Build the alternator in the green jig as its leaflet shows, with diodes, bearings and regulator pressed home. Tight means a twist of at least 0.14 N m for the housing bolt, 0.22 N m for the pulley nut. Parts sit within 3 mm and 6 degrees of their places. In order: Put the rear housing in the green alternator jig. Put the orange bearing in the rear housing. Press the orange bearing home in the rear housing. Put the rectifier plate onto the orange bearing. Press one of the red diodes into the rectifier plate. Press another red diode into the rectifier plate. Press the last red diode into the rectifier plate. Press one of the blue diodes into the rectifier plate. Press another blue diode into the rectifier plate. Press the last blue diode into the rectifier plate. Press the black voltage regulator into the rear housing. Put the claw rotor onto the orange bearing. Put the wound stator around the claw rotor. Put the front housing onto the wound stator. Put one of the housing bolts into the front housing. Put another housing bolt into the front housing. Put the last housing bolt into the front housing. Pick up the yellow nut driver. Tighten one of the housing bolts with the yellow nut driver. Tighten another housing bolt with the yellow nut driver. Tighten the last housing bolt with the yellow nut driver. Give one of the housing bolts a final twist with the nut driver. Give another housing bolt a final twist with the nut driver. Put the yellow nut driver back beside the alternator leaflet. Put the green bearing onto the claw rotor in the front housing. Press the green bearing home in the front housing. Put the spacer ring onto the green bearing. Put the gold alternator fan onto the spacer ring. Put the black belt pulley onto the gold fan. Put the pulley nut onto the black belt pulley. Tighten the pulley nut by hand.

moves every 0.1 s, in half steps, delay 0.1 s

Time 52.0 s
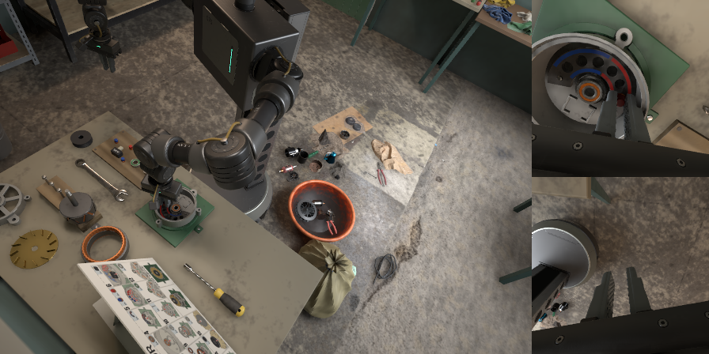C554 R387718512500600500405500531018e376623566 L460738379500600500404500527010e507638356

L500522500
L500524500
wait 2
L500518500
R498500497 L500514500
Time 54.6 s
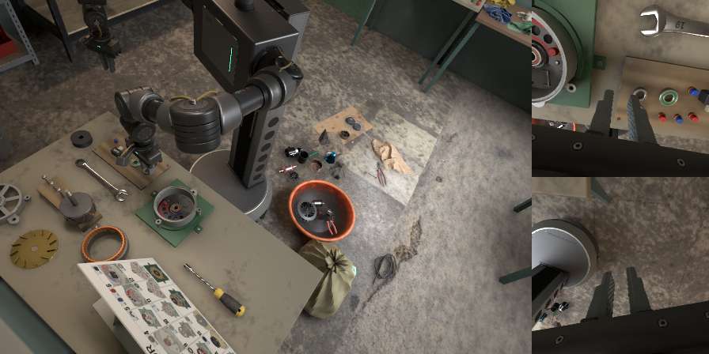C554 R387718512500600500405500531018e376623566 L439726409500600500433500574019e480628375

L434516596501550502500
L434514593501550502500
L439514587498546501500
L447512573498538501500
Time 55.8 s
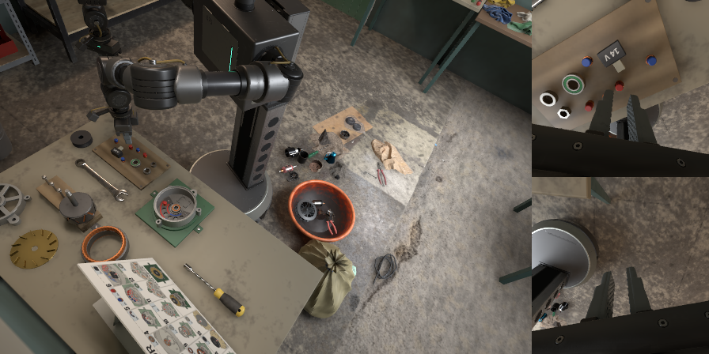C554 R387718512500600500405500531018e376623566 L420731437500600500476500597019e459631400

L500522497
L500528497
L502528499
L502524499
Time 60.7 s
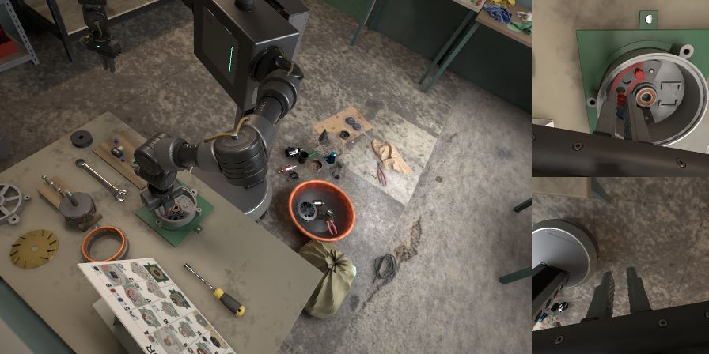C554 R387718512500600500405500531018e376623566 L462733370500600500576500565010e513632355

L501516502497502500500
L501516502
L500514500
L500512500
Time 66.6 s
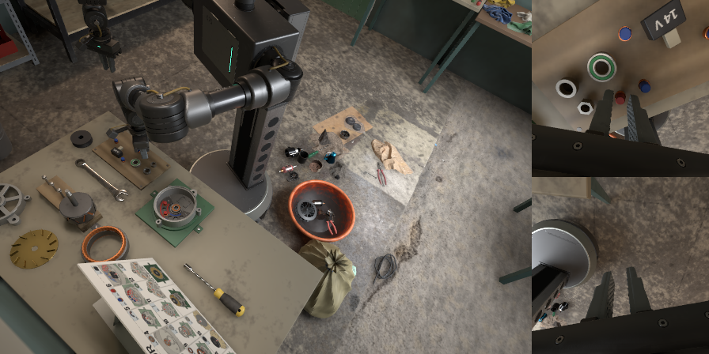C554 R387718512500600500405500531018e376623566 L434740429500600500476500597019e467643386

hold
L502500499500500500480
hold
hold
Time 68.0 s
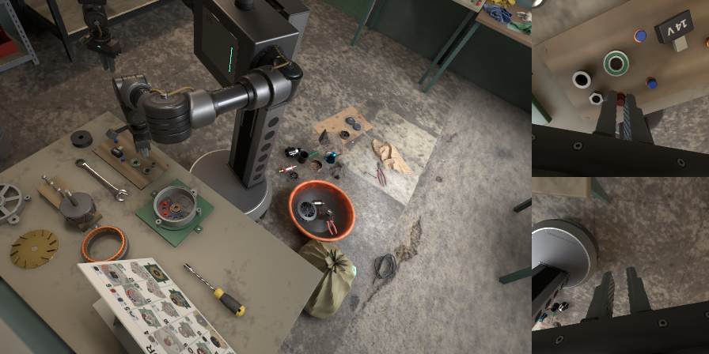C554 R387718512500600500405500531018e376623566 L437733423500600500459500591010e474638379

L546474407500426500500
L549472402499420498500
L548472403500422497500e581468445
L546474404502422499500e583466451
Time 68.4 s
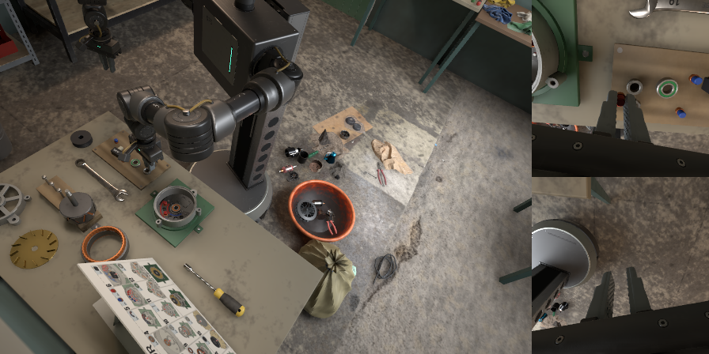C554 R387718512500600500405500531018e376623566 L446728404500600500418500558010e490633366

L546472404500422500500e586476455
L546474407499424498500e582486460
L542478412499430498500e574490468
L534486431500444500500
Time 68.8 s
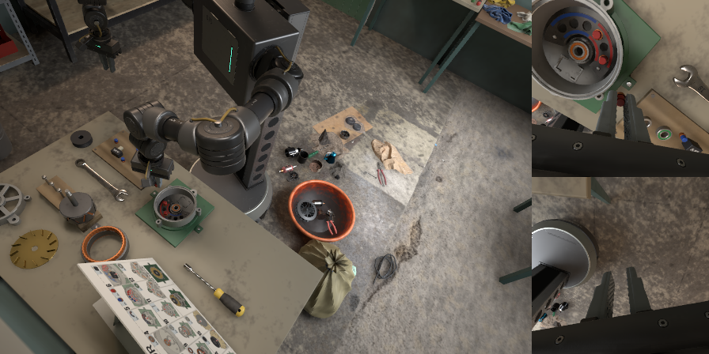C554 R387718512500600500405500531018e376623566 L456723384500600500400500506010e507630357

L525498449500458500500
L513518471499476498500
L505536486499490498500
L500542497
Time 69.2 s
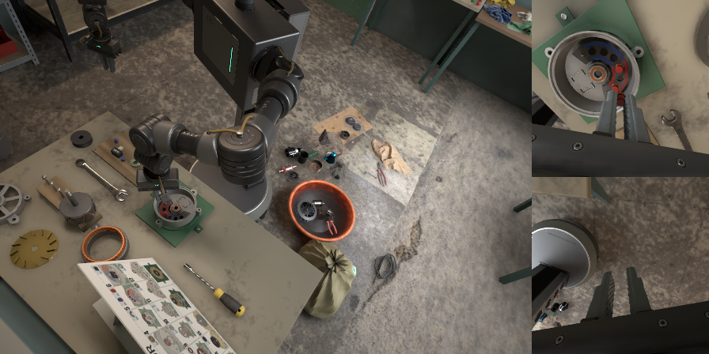C554 R387718512500600500405500531018e376623566 L460724375500600500402500480010e512632355

L500540500
L500532500
L500522500
L500514500
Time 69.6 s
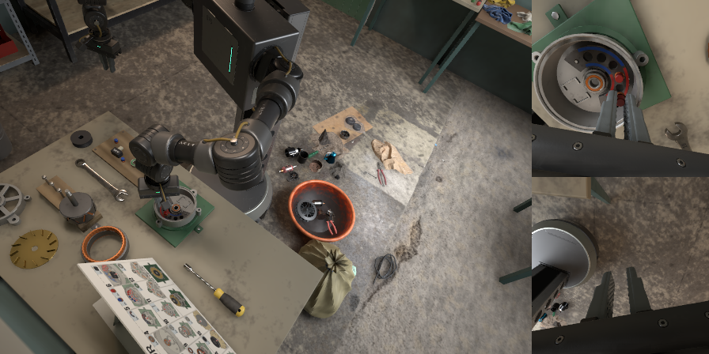C554 R387718512500600500405500531018e376623566 L460732375501600500402501480010e511637355

L500508500
hold
hold
hold
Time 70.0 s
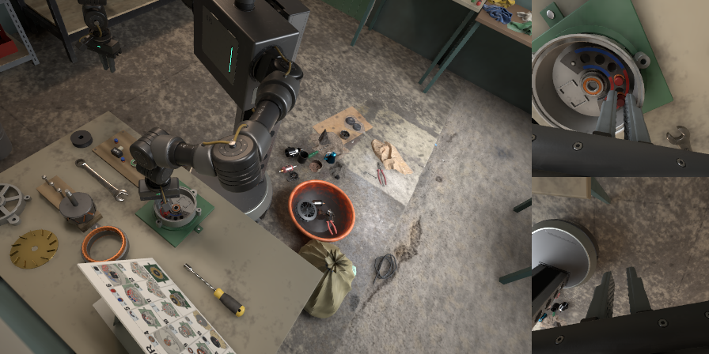C554 R387718512500600500405500531018e376623566 L460733375500600500402500480010e511638355

L501504502
L501510502
L501514502500498500500
L501516502
L501514502
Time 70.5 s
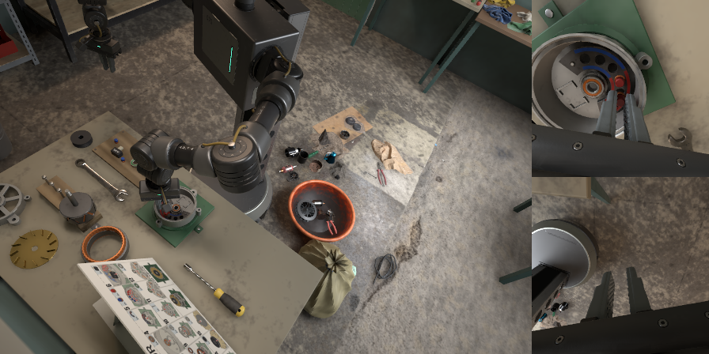C554 R387718512500600500405500531018e376623566 L460735375501600500402501479010e511640355

L500512500
L500514500
L500518500
L501520502
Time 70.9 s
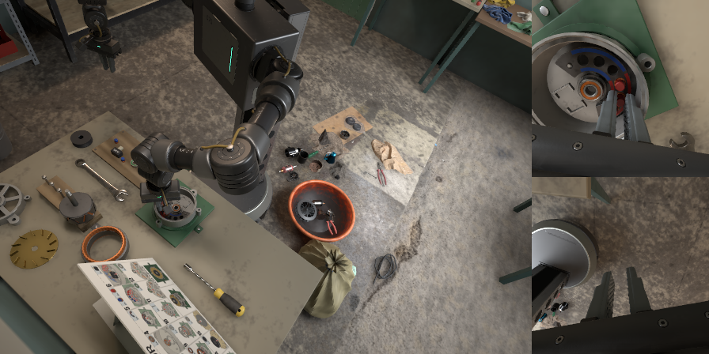C554 R387718512500600500405500531018e376623566 L460738375500600500402500479010e510641355

L501520502
L501522502
L500522500
hold
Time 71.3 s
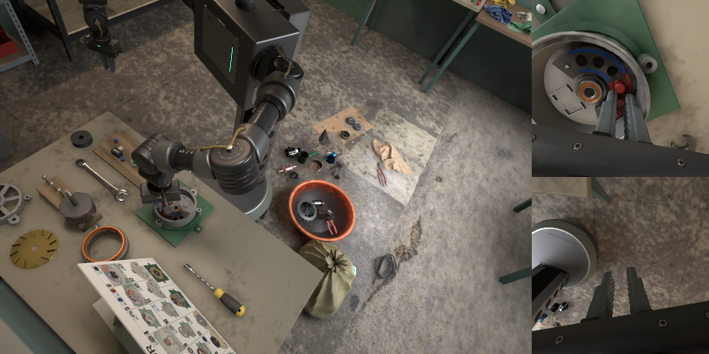C554 R387718512500600500405500531018e376623566 L460739375500600499402500479010e510642355

hold
L500518500
L500514500e502502499
L500510500e502500499
L501506502500500500510e503500498
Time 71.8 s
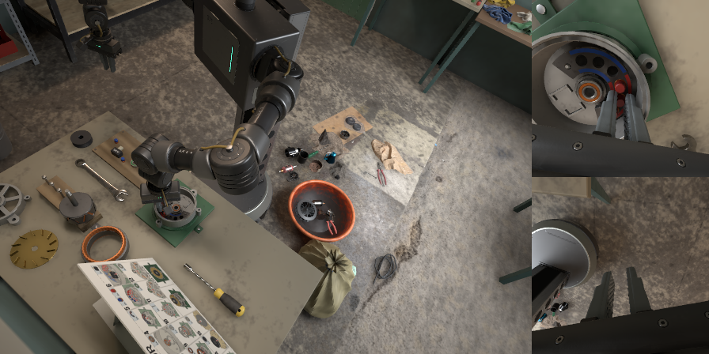C554 R387718512500600500405500531018e376624566 L460739375500600500402500479010e510641355

L500504500500500500506e503498498
Le503502498
hold
L502502499
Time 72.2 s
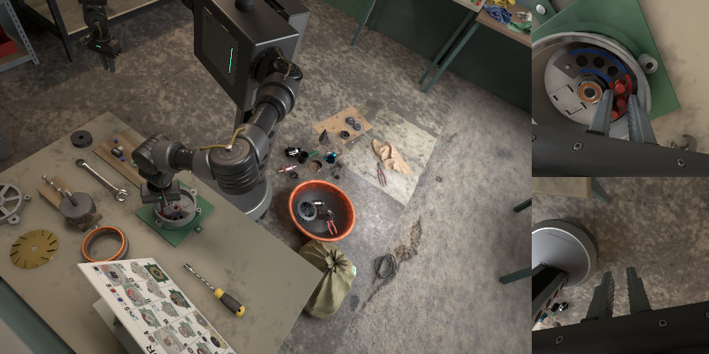C554 R387718512500600500405500531018e376624566 L460739375500600500402500479016e510642355

L502492499
L502478499500500500500
L501450502
L501430502e513450501
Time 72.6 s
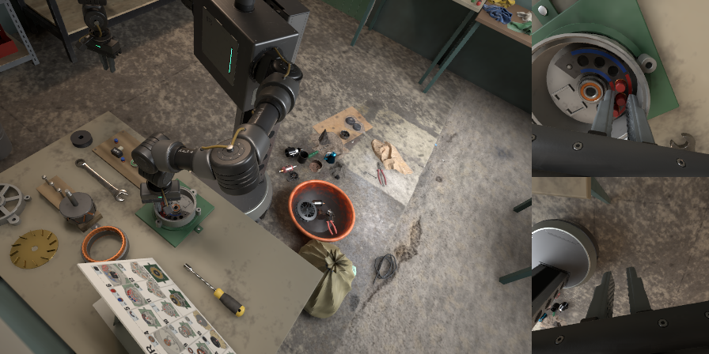C554 R387718512500600500405500531018e376624566 L460736375500600500402500479016e511639354

L498428507500504500500
L492442516500508500503
L480468534502516499500
L469488552502526499500
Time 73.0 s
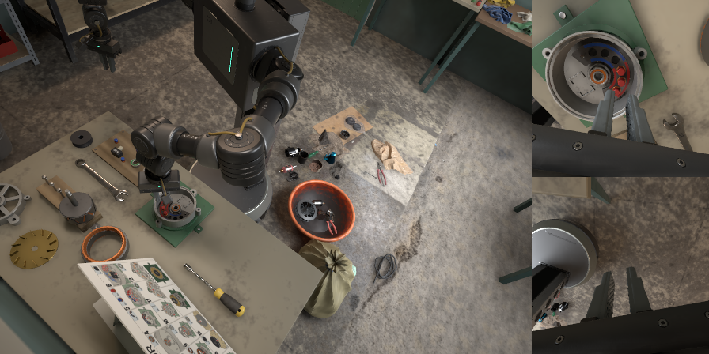C554 R387718512500600500405500531018e376623566 L459722377499600500401499483016e511630356

L457506574500536500500
L447512591500544500500
L443516599500548500500e407502549
L442516600500548500500e407502556
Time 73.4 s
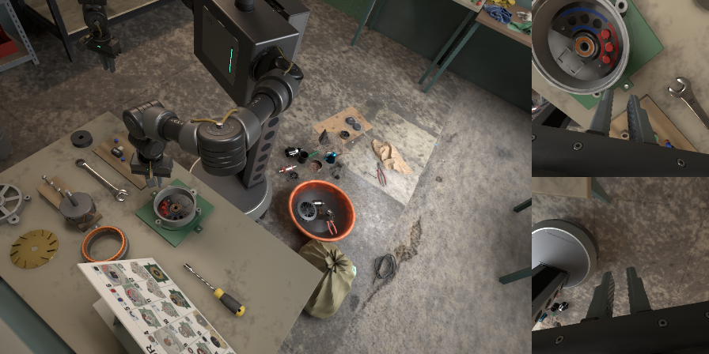C554 R387718512500600500405500531018e376623566 L450724393500600500401500510019e494631363

L445516600500548500500e411506561
L445516600500550500500e412506569
L443514599498548501500
L445514597501548502500
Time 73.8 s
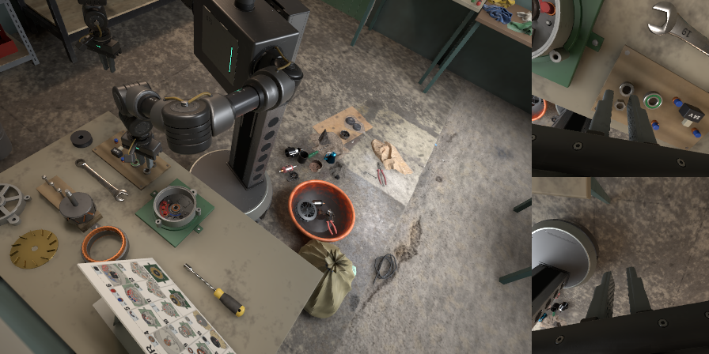C554 R387718512500600500405500531018e376623566 L438727414500600500410500544019e476632378

L451512588501544502500
L458512575501536502500
L470508554500526500500
L480504534500516500500
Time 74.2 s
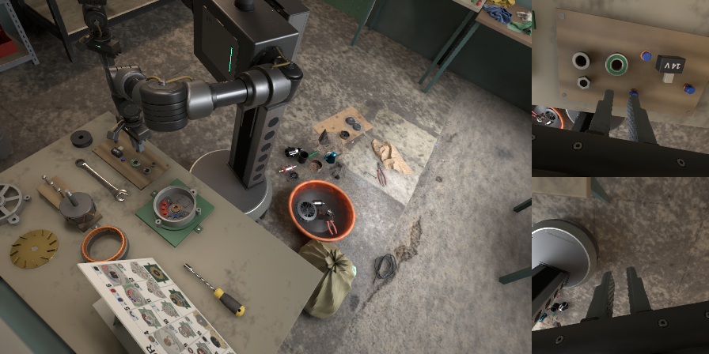C554 R387718512500600500405500531018e376623566 L428730431500600500427500568019e464634391

L491502514
L498502504501502502500
hold
hold
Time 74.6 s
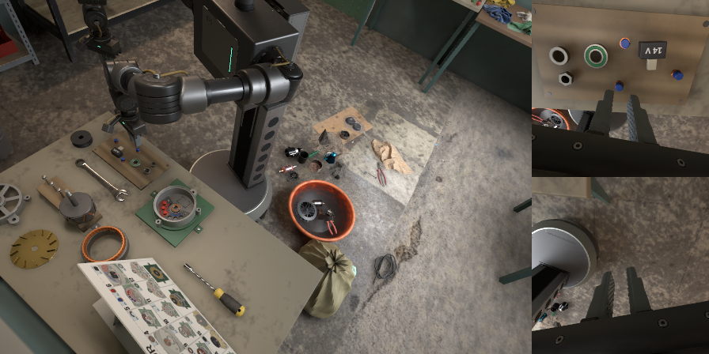C554 R387718512500600500405500531018e376623566 L427730434500600500430500572019e463634393

hold
L500504500
L500512500
L502522499
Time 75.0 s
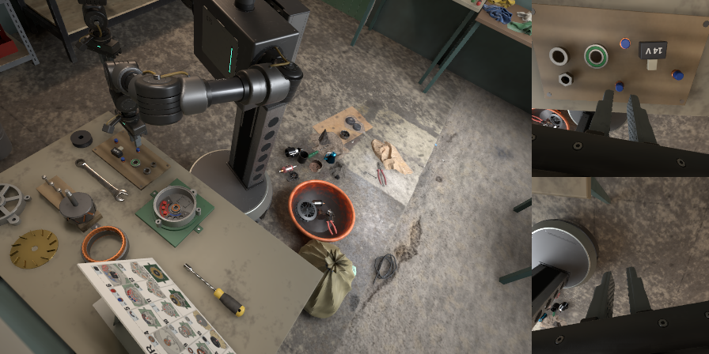C554 R387718512500600500405500531018e376623566 L427731434500600500430500572019e463635392

L502528499
L502528499
L500524500498502501500
L500522500
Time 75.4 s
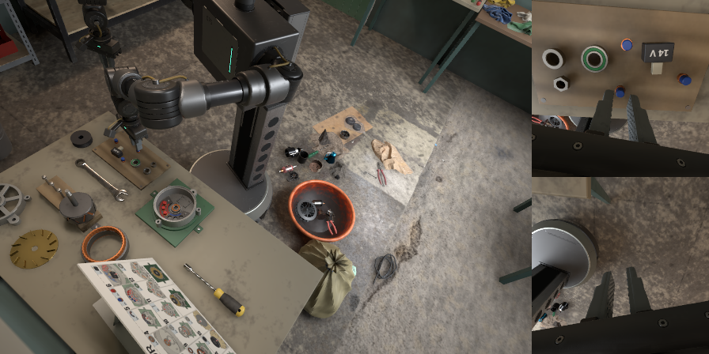C554 R387718512500600500405500531018e376623566 L427736434500600500430500572019e462639393

L500522500
L502518499
L502512499
hold
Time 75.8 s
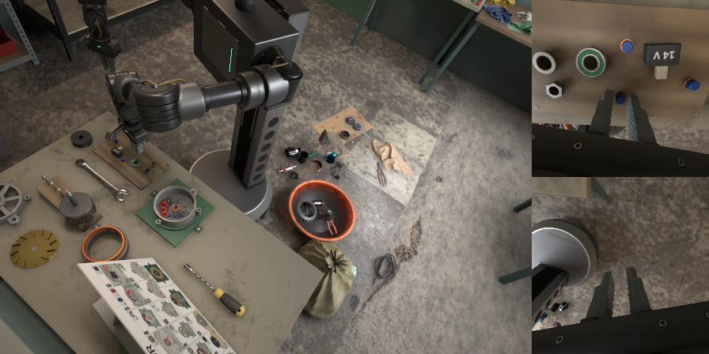C554 R387718512500600500405500531018e376623566 L427740434499600500431500572019e462642393

hold
L500500500500500500481
hold
hold
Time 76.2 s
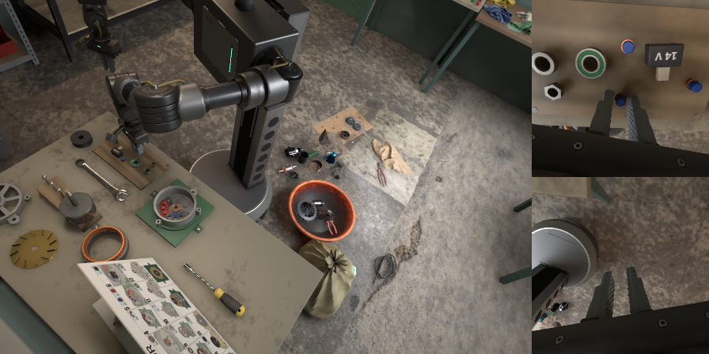C554 R387718512500600500405500531018e376623566 L427741434499600500431500572011e462642393

hold
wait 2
L500488500
L502478499e501478502
L507470492
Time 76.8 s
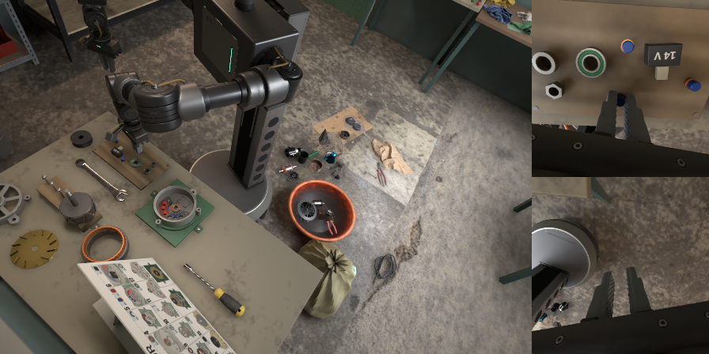C554 R387718512500600500405500531018e376623566 L427738433499600500431500572010e462640393

L514470482
L527476463502502499500
L541482445502504499500
L552482429500506500500
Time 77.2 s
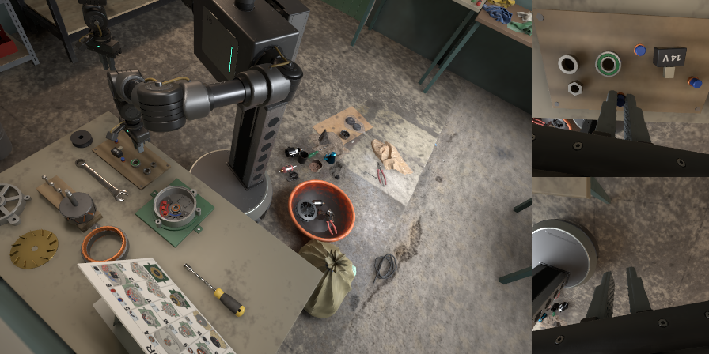C554 R387718512500600500405500531018e376623566 L432733427500600500432500573010e468636386

L561480418500506500500
L566480414499506498500e574474431
L565480413499508498500e579474435
L563480414500508500500e584478439
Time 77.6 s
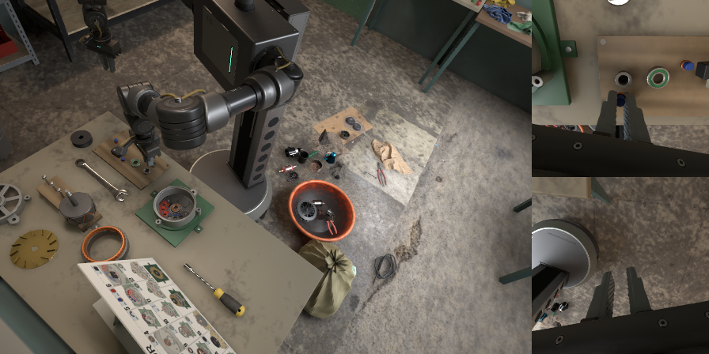C554 R387718512500600500405500531018e376623566 L445729410500600500436500576010e483631371

L563480414500506500500e589478442
L566480414500506500500
L566480414500506500500
L565480413499506498500
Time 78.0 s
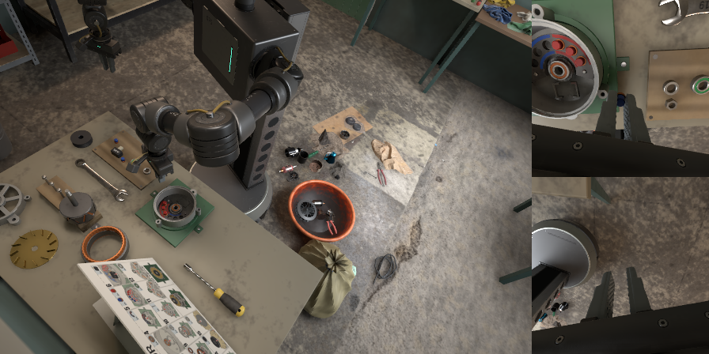C554 R387718512500600500405500531018e376623566 L460725389499600500440499580010e503627360

L563480414499506498500
L561480418499506498500
L557484426500506500500
L545494440498506501500e565496487
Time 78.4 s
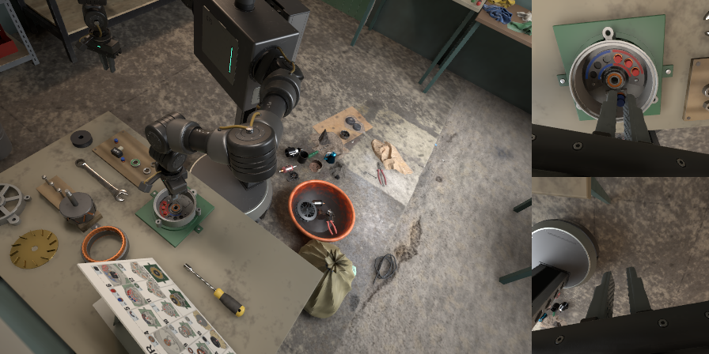C554 R387718512500600500405500531018e376623566 L471721375499600500443500582010e522626353

L531506458
L515522477
L506536491
L500542497
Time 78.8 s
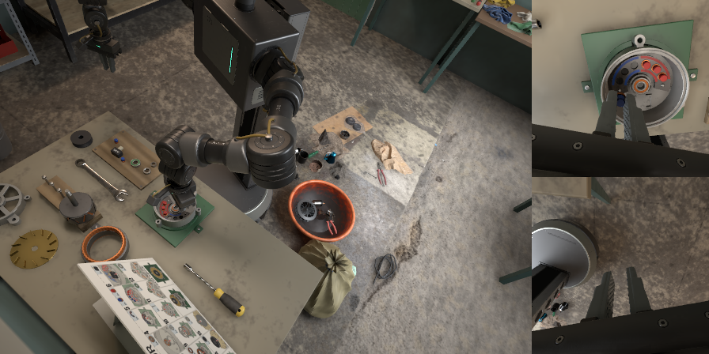C554 R387718512500600500405500531018e376623566 L475725369499600500444500583010e527629352

L500538500
L500530500
L501520502500500500500
L500512500
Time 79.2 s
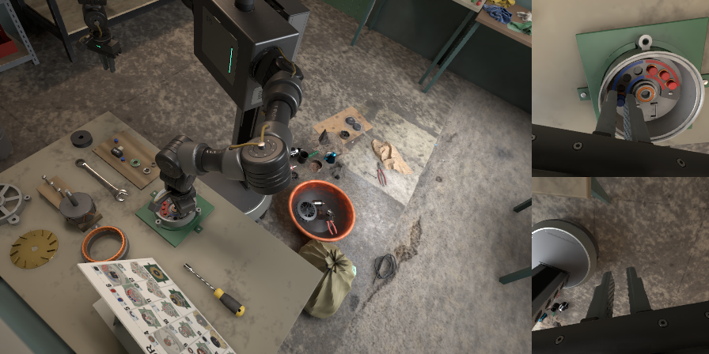C554 R387718512500600500405500531018e376623566 L475732369499600500444500583010e526633351

L500508500
hold
hold
hold
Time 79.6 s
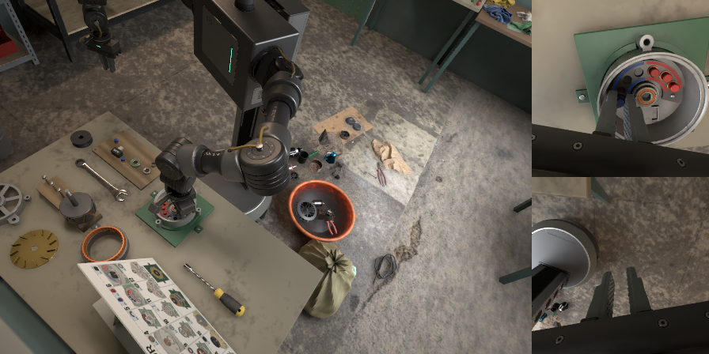C554 R387718512500600500405500531018e376623566 L475733369499600500444500583010e526633351

L498504501
L498510501
L498514501
L500516500
L500516500
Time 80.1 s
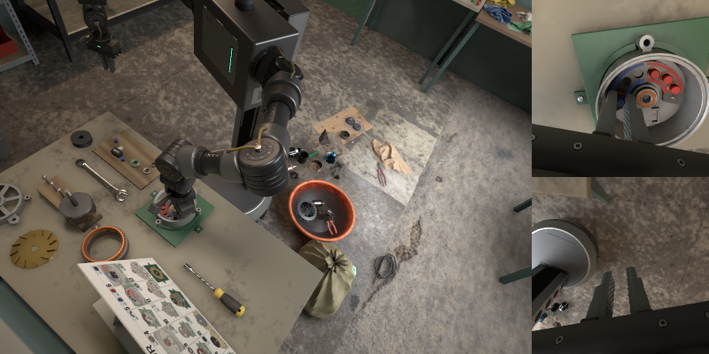C554 R387718512500600500405500531018e376623566 L475735369499600500444500583010e525635351

L500514500
L500514500
L500516500
L500518500
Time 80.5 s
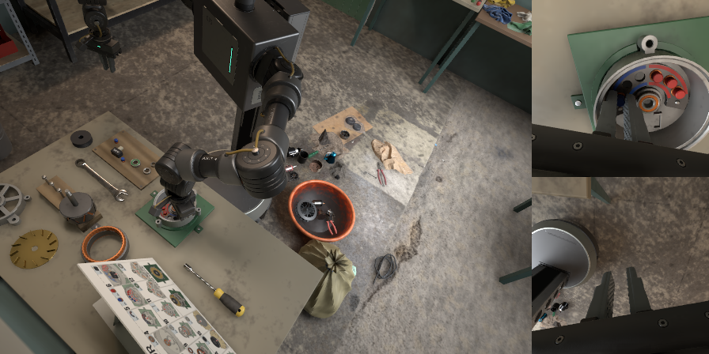C554 R387718512500600500405500531018e376623566 L475738369499600499444500583010e524637351

L500522500
L500524500502500499500
hold
L501522502
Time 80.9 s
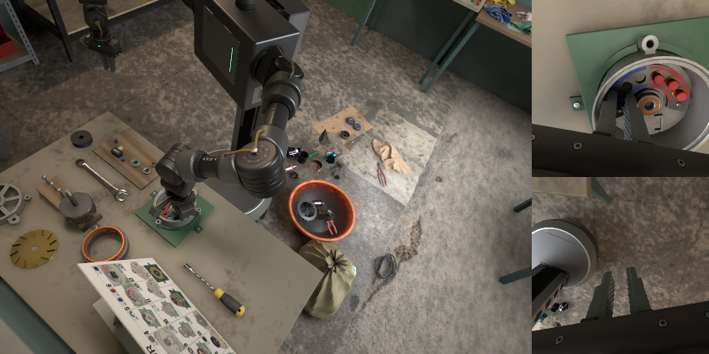C554 R387718512500600500405500531018e376623566 L475739369499600499444500583010e524638351

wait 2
L500518500
L500514500
L501510502
L501506502502500499510
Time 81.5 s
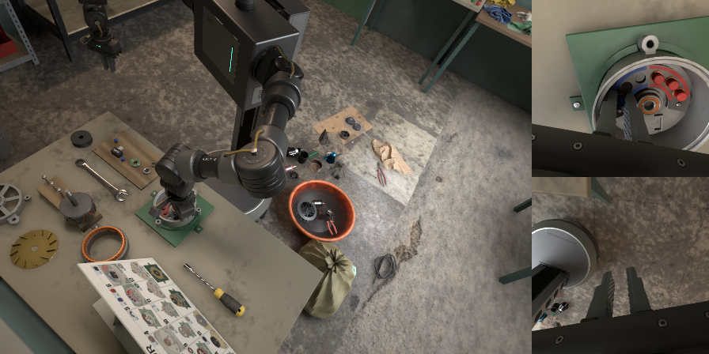C554 R387718512500600500405500531018e376623566 L475739369499600499444500583010e524637351

L501504502502500499506
hold
L503504498
hold
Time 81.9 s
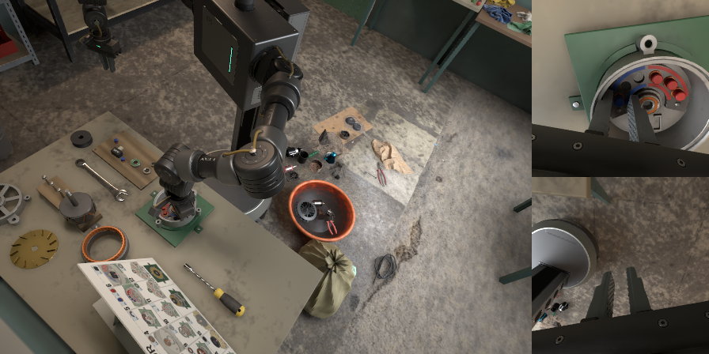C554 R387718512500600500405500531018e376623566 L475739369500600500444500583016e524637351

L502494499
L502482499
L500458500
L498444504
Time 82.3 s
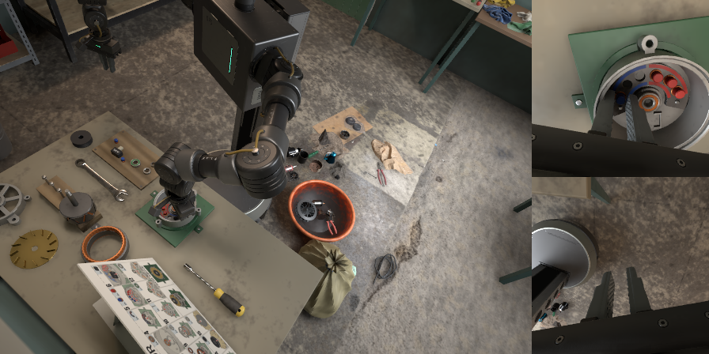C554 R387718512500600500405500531018e376623566 L475735369500600500444500583016e525635351

L491444512500506500503
L480458520500512500500
L459478535500520500500
L442494550500528500500
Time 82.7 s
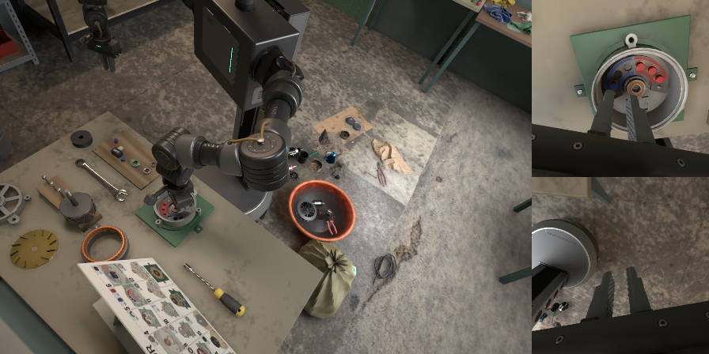C554 R387718512500600500405500531018e376623566 L471726373499600500451500587019e522630353

L430502564500536500500
L424502568500540500500
L422502572500540500500e400490543
L420500574500540500500e401490551
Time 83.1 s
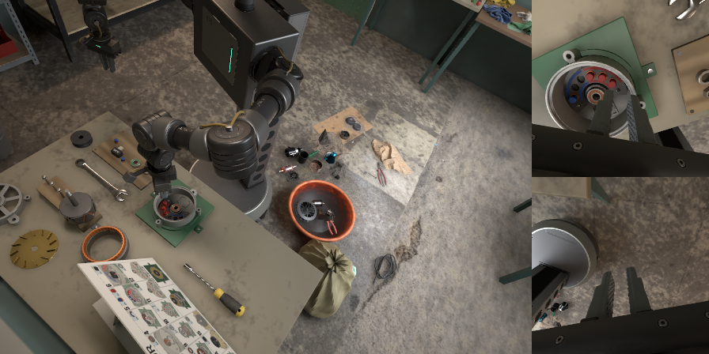C554 R387718512500600500405500531018e376623566 L453726388500600500479500598019e503629360

L420500574500540500500
L420502574500542500500
L422502572500542500500
L420502574501542502500
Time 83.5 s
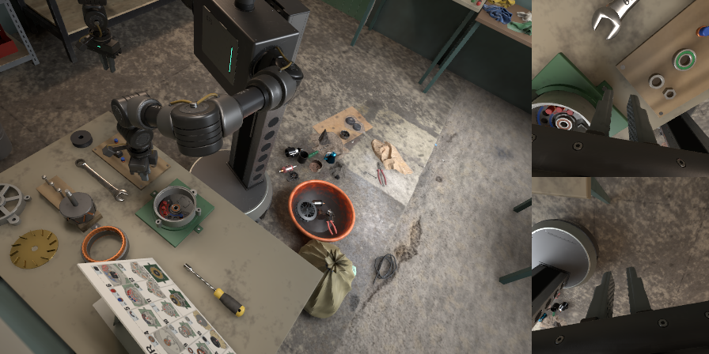C554 R387718512500600500405500531018e376623566 L439727401500600500506500600019e484629371

L420500574501540502500
L422500570501540502500
L430500564500536500500
L441502555498530501500
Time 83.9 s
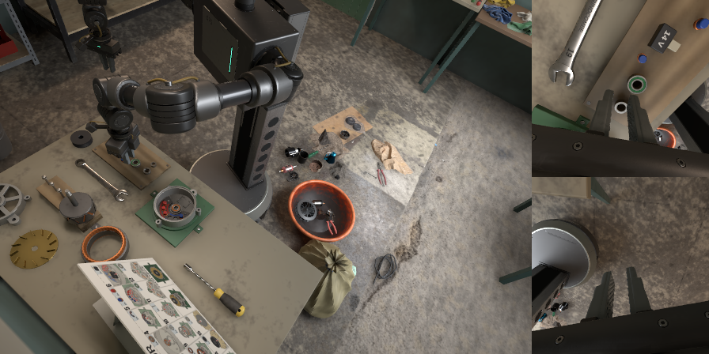C554 R387718512500600500405500531018e376623566 L423727416501600500533499594019e469630386

L458506538500522503500
L475512523501514502500e478502531
L489516508e487506517
L497514502
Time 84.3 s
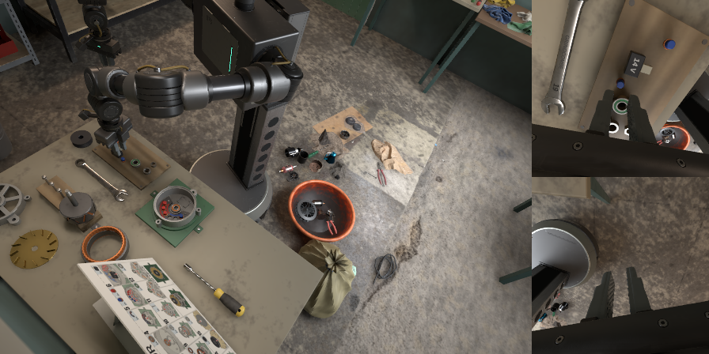C554 R387718512500600500405500531018e376623566 L416729422500600500544500590019e463630393

L500508500
L500502500
hold
hold
L502506499
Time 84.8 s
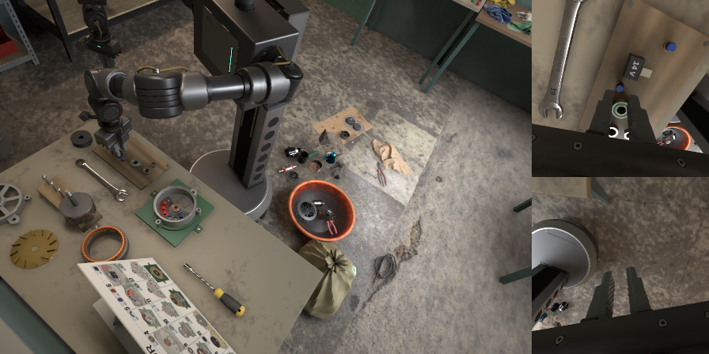C554 R387718512500600500405500531018e376623566 L416730422500600500544500590019e463631393

L500512497
L500522497
L500528500
L501530502
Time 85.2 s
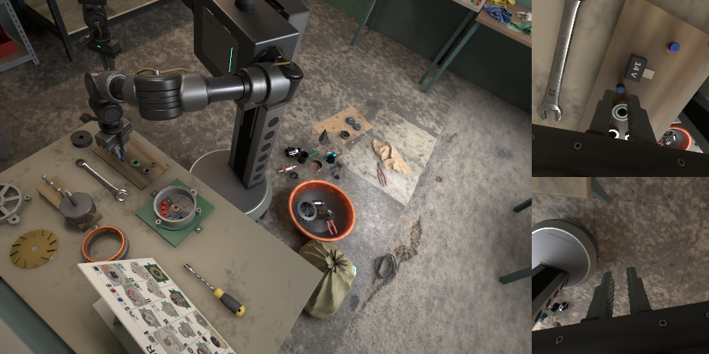C554 R387718512500600500405500531018e376623566 L416733421500600500544500590019e463634393

L500524500
L500522500498502501500
L500522500
L500518500500500500500
